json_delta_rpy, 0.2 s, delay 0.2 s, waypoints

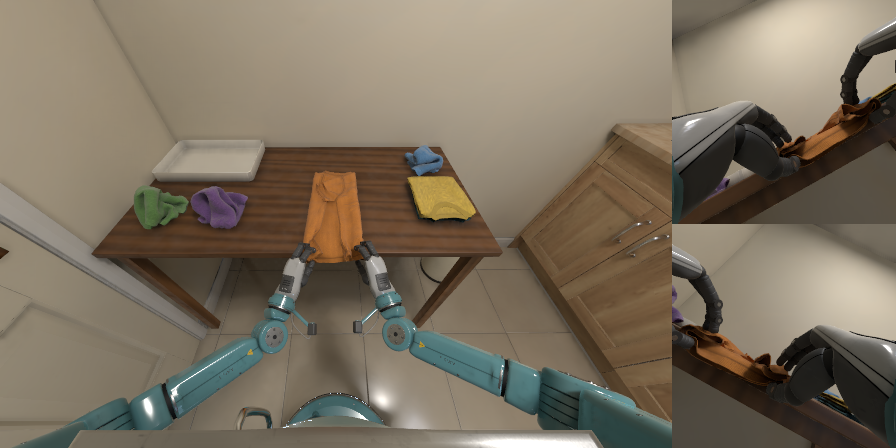R 504 -66 810, 81 34 -47, 50 0 86, 31, tips 15 25 124, 21 70 125, 4 72 125. L 500 71 806, 81 -34 -47, -50 0 -87, 26, tips 15 -29 123, 21 -68 125, 4 -71 125. Base. Head 0 49. Camera 149 0 1353, 66 0 -75, 0 -100 0

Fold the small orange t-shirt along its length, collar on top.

{"right": {"position": {"x": 0.0, "y": 1.5, "z": 0.0}, "grip": 0.16, "thumb": {"thumb_x": 0.4, "thumb_y": 2.7, "thumb_z": 0.5}, "index": {"index_x": -0.3, "index_y": -3.7, "index_z": 0.5}, "middle": {"middle_x": 0.0, "middle_y": -3.0, "middle_z": -1.0}}, "left": {"position": {"x": 0.5, "y": 0.4, "z": -1.1}, "rotation": {"roll": 0.0, "pitch": 0.2, "yaw": 0.0}, "grip": 0.26, "thumb": {"thumb_x": 0.1, "thumb_y": 0.9, "thumb_z": 1.2}, "index": {"index_x": 0.0, "index_y": 1.1, "index_z": 1.3}, "middle": {"middle_x": 0.0, "middle_y": 2.4, "middle_z": 0.7}}, "base": {"forward": -0.1, "left": -0.3, "turn_left": 0.0}, "head": {"pan": 0.1, "tilt": 0.0}}
